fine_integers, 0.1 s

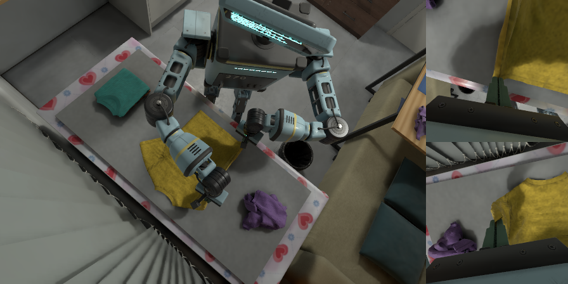R 636 -158 151, 23 1 -97, -54 -83 -13, 2. L 367 20 88, 13 9 -99, -61 -78 -15, 1. Base. Camera 684 -285 1086, -29 14 -95, -1 99 16
63563,-15833,15123,-29210,8850,-3328,226,36690,1998,8831,-28446,9960,-1371,89,0,0,0

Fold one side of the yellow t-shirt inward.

61694,-18226,15738,-28258,9521,-2762,15,35908,1057,9211,-28005,9835,-1529,45,-7,-3,0
